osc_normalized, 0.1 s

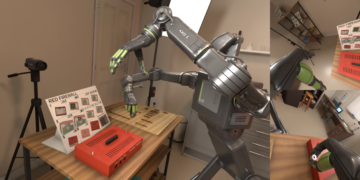R 455 -220 154, -2 2 -100, -14 99 3, 11, tips 15 34 124, 24 60 126, 6 60 125, -10 43 56, -22 42 51. L 578 120 478, 0 0 -100, -100 0 0, 96, tips 15 12 123, 21 -106 124, 4 -106 125, -13 -107 122, -28 -104 102. Base. Camera 708 723 568, -25 -93 -25, -97 23 11

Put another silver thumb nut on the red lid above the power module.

[0.069, 0.108, -0.032, 0.002, -0.002, 0.055, 1.00, 0.000, 0.000, 0.000, 0.000, 0.000, 0.000, 0.000, 0.000, 0.000, 0.000, 0.000, 0.000, 0.000, 0.000, 0.000, 0.001, 0.002, 0.000, 0.000, 0.000, 0.000, -1.00, 0.000, 0.000, 0.000, 0.000, 0.000, 0.000, 0.000, 0.000, 0.000, 0.000, 0.000, 0.000, 0.000, 0.000, 0.000, 0.000, 0.000, 0.000]
